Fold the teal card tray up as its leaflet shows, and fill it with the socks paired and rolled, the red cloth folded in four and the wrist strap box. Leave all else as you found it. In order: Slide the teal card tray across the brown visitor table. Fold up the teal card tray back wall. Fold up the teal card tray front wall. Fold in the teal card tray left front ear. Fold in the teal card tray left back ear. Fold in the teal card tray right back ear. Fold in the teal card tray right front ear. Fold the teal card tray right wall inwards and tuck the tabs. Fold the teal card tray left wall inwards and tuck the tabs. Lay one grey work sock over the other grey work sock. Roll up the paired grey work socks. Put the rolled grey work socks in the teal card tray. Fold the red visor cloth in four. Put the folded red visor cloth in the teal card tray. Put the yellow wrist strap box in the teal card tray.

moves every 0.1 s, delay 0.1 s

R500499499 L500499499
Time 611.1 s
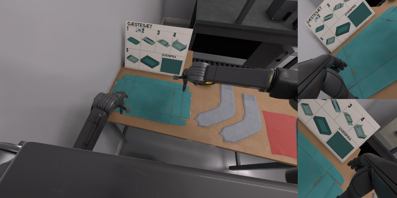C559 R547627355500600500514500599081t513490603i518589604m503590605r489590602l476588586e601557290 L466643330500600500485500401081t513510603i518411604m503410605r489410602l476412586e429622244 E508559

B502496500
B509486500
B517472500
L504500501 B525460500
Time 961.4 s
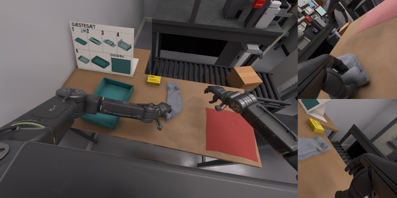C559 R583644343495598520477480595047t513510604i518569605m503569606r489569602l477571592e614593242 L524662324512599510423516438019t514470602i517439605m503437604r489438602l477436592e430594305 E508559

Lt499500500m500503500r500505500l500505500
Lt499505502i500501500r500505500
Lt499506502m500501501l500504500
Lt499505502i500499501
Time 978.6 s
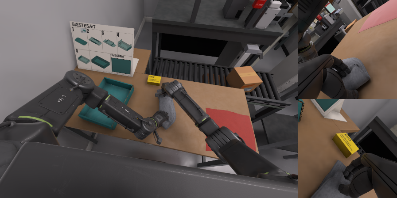C559 R524662361500600500490500600016t512525604i518554605m503552605r489552602l477553592e565611273 L519662312513598515433520429040t512487604i518435605m504434605r489434602l477433592e438584313 E508559

R500499501t500504500i500496500m500495500r500495500l500495500 Li499500500
Rt500505500i500496500m500495500r500495500l500495500
R499499501t500505500i500495500m500495500r500495500l500495500
Rt500505500i500495500m500494500r500495500l500495500 Lm500501501
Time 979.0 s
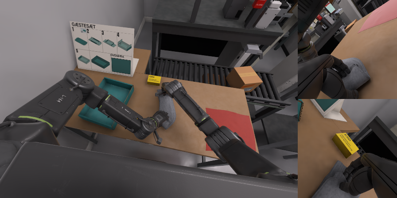C559 R524662361500600500490500600007t512529605i518550605m503546606r489546602l476547592e565610273 L519662312513598515433520428039t512487604i518435605m504434605r489434602l477433592e438584313 E508559

Rt500506500i500495500m500494500r500494500l500495500
Rt500506500i500495500m500494499r500495500l501496500
Rt500508499i500494499
Rt500508499i500493498
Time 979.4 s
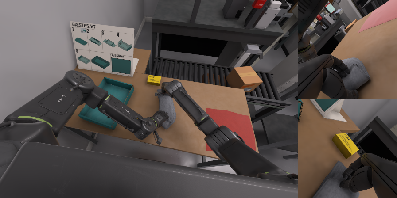C559 R524662361500600500490500600001t512531606i518546606m503542607r489541603l476542592e565610274 L519662312513598515433520429039t512487604i517435605m504435606r489434602l477433592e438584313 E508559

Rt501512496i499494498m501495497
Rt503528488i498487495m501490495
Rt505541476i497479489m502486492 Lm499500500
R501500499t507544471i497476487m502485491 Li500500499
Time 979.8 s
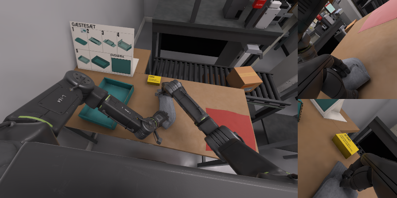C559 R524662361500600500490500600000t513532606i518544606m503541607r489538602l477540592e565610274 L519662312513598515433520429039t512487604i517435605m504435606r489434602l477433592e438584313 E508559

Rt507544472
Rt507543471 Lm500500499
hold
Lm501500500
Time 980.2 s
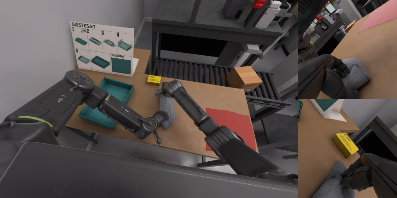C559 R524662361500600500490500600000t513534605i519544606m503540606r489538602l477540592e565610274 L519662312513598515433520429040t512487604i517434604m503434605r489434602l477433592e438584313 E508559

Li501500501
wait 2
R500499499501500500500
R500497499503500500500 Li500501500
R500495499505500500500
R500493499507500501500e507503495 Li499501500
R500492499509500501500
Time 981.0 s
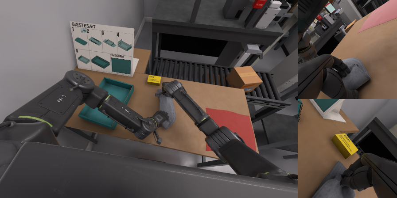C559 R524661361500600502490498600000t513534605i519544606m503540606r489538602l477540592e565611273 L519662312513598515433520429040t512487604i518434605m504434605r489434602l477433592e438584313 E508559

R500492500510500501500
R501492501511500501500
R500493502513500501500
R500493503514500501500
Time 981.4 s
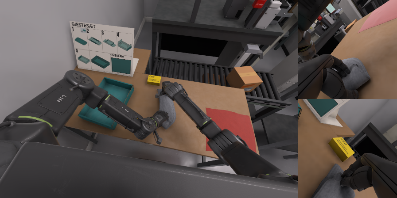C559 R524659362499599511490489599000t513535605i519544606m503540606r489538602l477540592e567612270 L519662312513598515433520429040t512487604i517435605m504434605r489434602l477433592e438584313 E508559

R499494503514500501500
R499495502512500501500
R499496502510500501500
R500497501507500501500
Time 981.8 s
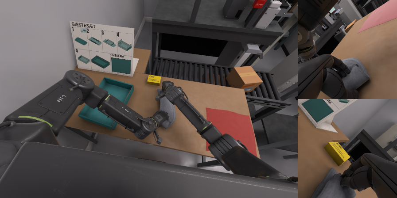C559 R524657363498597523491477597000t513535605i519544606m503540606r489538602l477540592e568614267 L519662312513598515433520428040t512487604i517434605m504434605r489434602l477433592e438584313 E508559

hold
Li501500500m499501500
hold
hold
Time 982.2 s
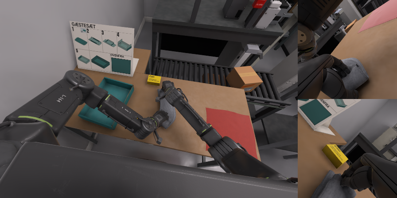C559 R524657364497595530491470595000t513535605i519544606m503540606r489538602l477540592e568615265 L519662313513598515433520428040t512487604i517434605m503434605r489434602l477433592e438584313 E508559

hold
R498499499502500500500 Li500501500
R496498499504500500500 Lm501501500
R495498498506500501500
R495498498506500501500
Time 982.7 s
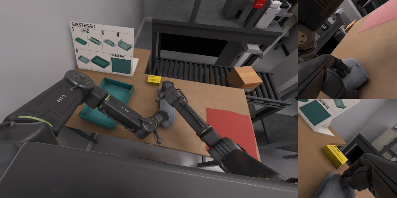C559 R523656364497595531491468594000t513535605i519544606m503540606r489538602l477540592e567615265 L519662312513598515433520428040t512487604i518434605m503434605r489434602l477433592e438584313 E508559

R496499498505500501500
hold
hold
hold
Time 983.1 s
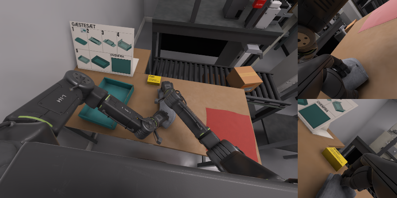C559 R522656364496593537491463593000t513535605i519544606m503540606r489538602l477540592e566616263 L519662313513598515433520428040t512487604i518434605m503434605r489434602l477433592e438584313 E508559

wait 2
R500498500501500500500t505539475i497478488m501488492r500502500l499501500
Rt502520490i498492496m500501498r500507500l497508501
R500497501502500500500t500492499i499512500m500517499r499520501l498520501 Li499502499
R500497501502500500500t499479500i499517500m500520499r500520501l500522500
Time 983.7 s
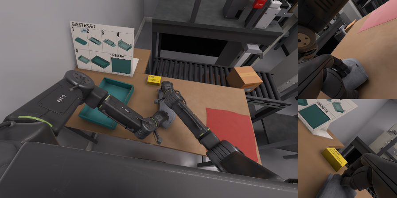C559 R522656364496593537491462592000t513535605i518546606m503543606r489542602l475544592e566616262 L519662313513598515433520428040t512487604i518434605m503434605r489434602l477433592e438584313 E508559

R500497501503500500500t500477499i500519499m501518499r500515500
Rt500483500i500512499m500512500r501508499
R500498500503500500500t500494499m500505500r500506499l501504499
R500497500i500501500 Li501500500
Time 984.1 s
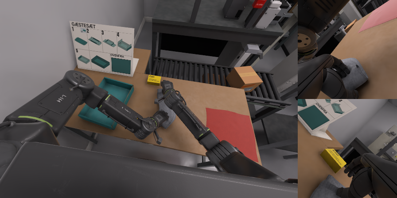C559 R522655364496592540491460591037t513514604i517564605m504563605r489561603l476563592e566617262 L519662312513598514433520428039t512487604i517435605m503435605r489434602l477433592e438584313 E508559

R500497500502500500500t500501500i500499500 Li501500501
R500497501502500500500
R500497501502500500500 Li500500501
R500497501503500500500
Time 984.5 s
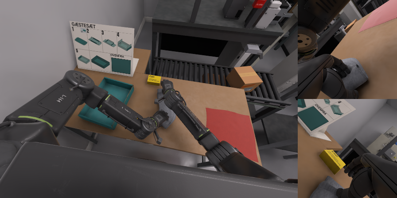C559 R522655365496591541491459591037t513515604i517564605m503564605r489564602l477565591e565617262 L519662312513598515433520428039t512487604i518435605m503435605r489434602l477433592e438584313 E508559

R500498500
hold
hold
hold
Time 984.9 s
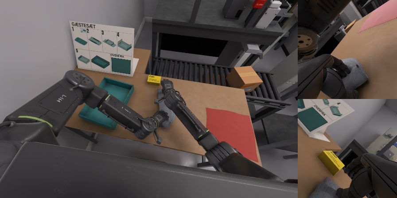C559 R522654365496590544491456590036t513515604i517563605m503564605r489564602l477565591e565617261 L519662312513598515433520429039t512487604i518435606m503435605r489434602l477433592e438584313 E508559

R501495499499500500500t500503500i500498500m500497500r500497500l500496500 Li500499499
R503491498498499500500t500508500i500492500m500491500r500491500l500490500
R507484497498496500500m500493500r500493500l500494500
R513480494497493500500t500511498i500495499m500498499r500495500l500496500
R522480489498488500500t500499500i500499500m500498500r500498500l500498500
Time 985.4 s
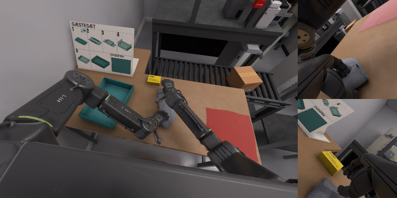C559 R523652365495591542489458590023t513522604i517557605m503557605r489557602l477558591e567616262 L519662312513598515433520429040t512487604i518434605m503435605r489434602l477433592e438584313 E508559

R531484483499483500500t500502500i500496500m500495500r500495500l500496500
R537489478499480500500i500497500m500496500e570470496 Li500500501m500500501
R540491476500478500500i500496500m500496500
R541493475500477501500t500503500
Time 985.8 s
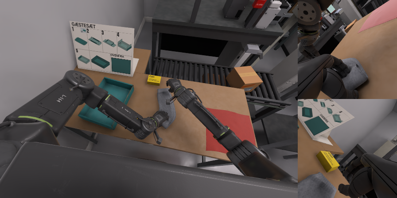C559 R531647360489591540475459588017t513524604i517553605m503554605r489553602l477555591e582612261 L519662312513598515433520429040t512487604i518434605m503434606r489434602l477433592e438584313 E508559

R541493475500476501500t501510497i500495499m500497499
R540493475500476501500t502525490i500487495m500493497 Lm500500499
R538493475500477501500t500499500i500501500m499500500 Li500501500
R534495474500478502500t500505499i500497500m500498500 Lm500499499
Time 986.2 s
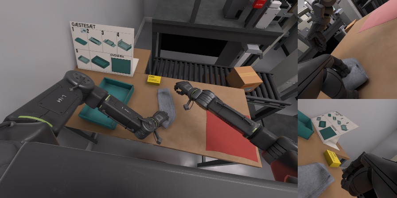C559 R542645353480591536454458578000t514538600i518546603m503549603r489552602l477554591e602598261 L519662312513598515433520428040t512487604i518434606m503435605r489434602l477433592e437584313 E508559

R530497474500478502500t499489505i500505502m500503502
R526499474500479502500t500500501i500499500m501500500
R523501474500479501500t499492503i500504501m500502501
R518501473500478501500
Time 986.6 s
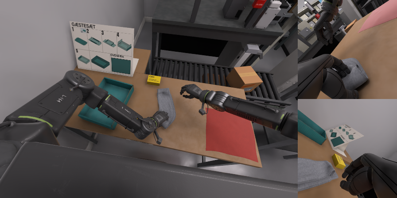C559 R548644347471590532439457567005t513532603i518549605m503550605r489552602l477554591e614577267 L519662312513598515433520428040t512487604i518435606m503434605r489434602l477433592e437584313 E508559

R514502473500477501500 Lm500500501
R510502472500477501500t500498500e497476515
R509503473500476501500e497486510 Li500500499
R508503472500476501500e497494507
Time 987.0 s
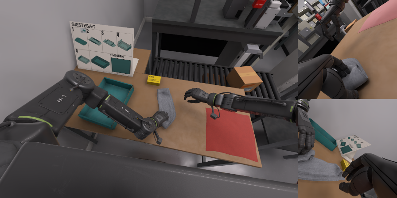C559 R554645338463589525425455549012t512527605i518551605m503551605r489552602l477554591e615564273 L519662312513598515433520428040t512487604i518435606m503434605r489434602l477433592e437584313 E508559

R507503473500477501500e497498506
R506503476500480501500e498501503
R504502481499484501500e498502502
Lm500501500
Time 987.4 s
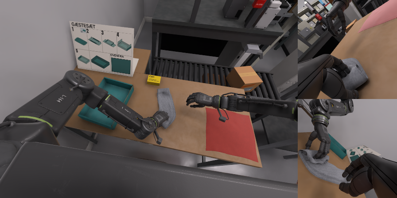C559 R556646330457588517417453531012t512527604i518551605m503551605r489552602l477554591e615562274 L519662312513598515433520428040t512487604i518434605m503434606r489434602l477433592e437584313 E508559

R501500493499494500500 Li500500501
hold
hold
hold
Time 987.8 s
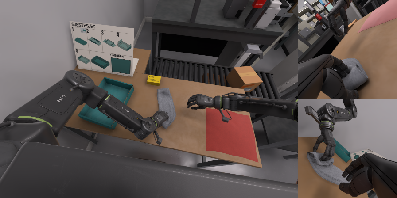C559 R556646328455588513415453526012t512527604i518551605m503551605r489552602l477554591e614563274 L519662312513598515433520428040t512487604i518434605m503434605r489434602l477433592e437584313 E508559

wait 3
R498499500
R497499500 Lm500500499
hold
hold
